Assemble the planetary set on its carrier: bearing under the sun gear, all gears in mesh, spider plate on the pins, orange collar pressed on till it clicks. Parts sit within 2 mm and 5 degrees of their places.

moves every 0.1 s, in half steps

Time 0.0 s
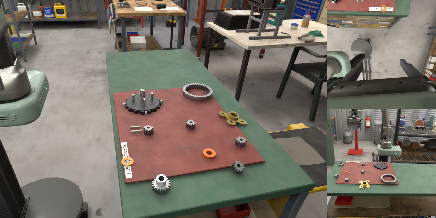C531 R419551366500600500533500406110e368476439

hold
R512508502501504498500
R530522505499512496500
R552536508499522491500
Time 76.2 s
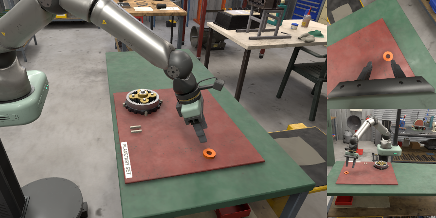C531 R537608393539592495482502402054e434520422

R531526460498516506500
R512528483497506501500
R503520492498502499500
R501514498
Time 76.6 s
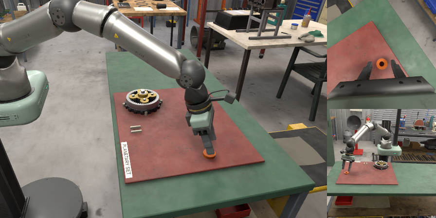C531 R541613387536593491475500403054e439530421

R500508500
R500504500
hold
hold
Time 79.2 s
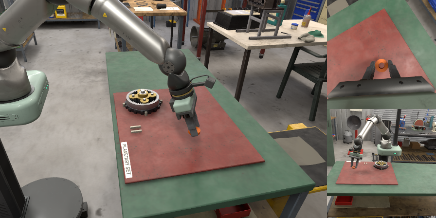C531 R528609404537593492479500402037e430511430

R437484581501490503500
R437482579502490501500
R438482582500492500500
R438484582499492502500
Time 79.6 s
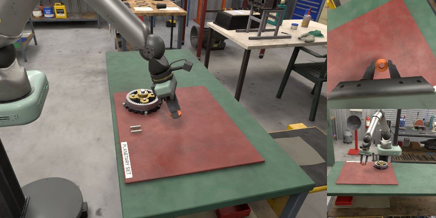C531 R514606422537593494486500401037e420498438

R438484582501492503500
R437482579502492501500
R437482581500490500500
R438484582499490502500
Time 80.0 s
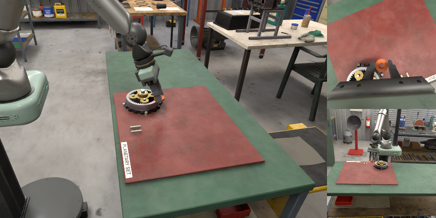C531 R500602440537593497493500400037e409489447

R441484581499492502500
R444488571502492501500
R453492560502494501500
R471504538500496500500
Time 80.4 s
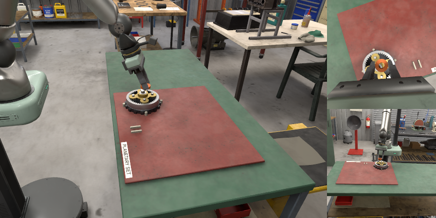C531 R487599455537593499499500400037e399483453

R486516522
R495516509
R497512501
hold
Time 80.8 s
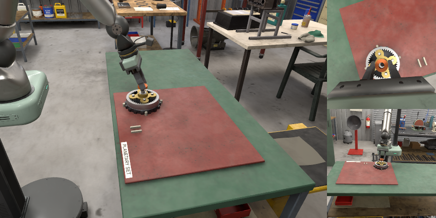C531 R485602458537593499500500400037e399484455

R500504500
hold
hold
hold
R501504498
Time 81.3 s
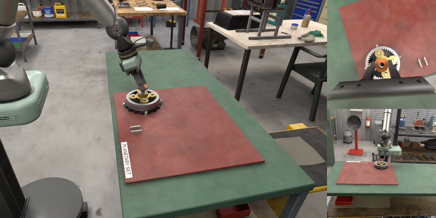C531 R485602458537593499500500400037e400484455

R503510497500498500500
R503512497
R501512498
R498514499
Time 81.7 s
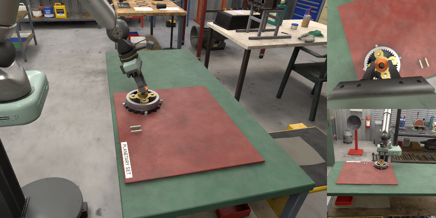C531 R486605458537593500500500400037e402485455

R498514499
R500516500
R500514500
R500520500
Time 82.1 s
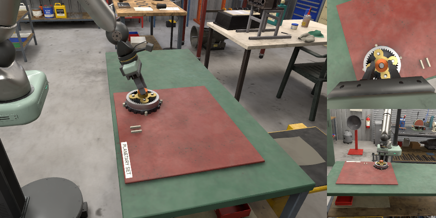C531 R486606458538592500500500400037e403485455

R500522500
R500522500
hold
R500514500501500504500
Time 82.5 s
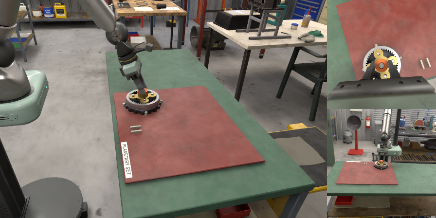C531 R486607458538592500500500400037e403485455

R500506500
R500500500
R500494500
hold
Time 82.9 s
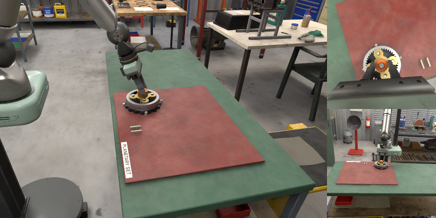C531 R486607458536593500501500400037e403485454

hold
R500494500500500500515
hold
hold
hold
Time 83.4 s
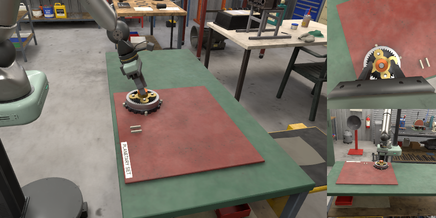C531 R486606458537593500501500400052e402485454

R497488501500500500528
R497464501
R489438500
R477416500
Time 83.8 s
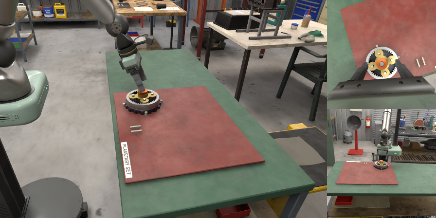C531 R485598458537593500500500400080e396482454

R470414500
R474428501
R483450500
R487468500
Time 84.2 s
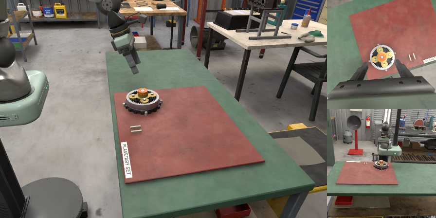C531 R479582458537593500501500400080e382478454

R494482500
R498494499
hold
hold
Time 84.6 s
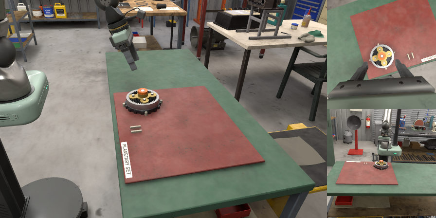C531 R478580458537593500501500400080e380477454

hold
hold
hold
hold
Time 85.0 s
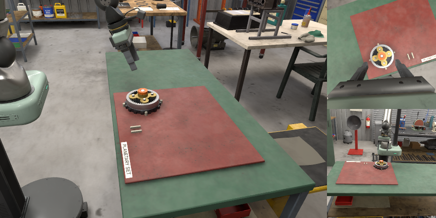C531 R478580458537593500501500400080e380477454

hold
hold
hold
hold
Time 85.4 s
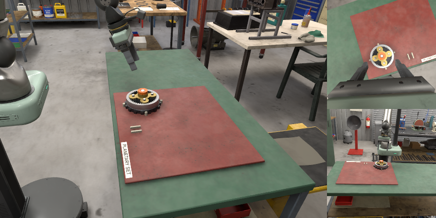C531 R478580458537593500501500400080e380477454

done
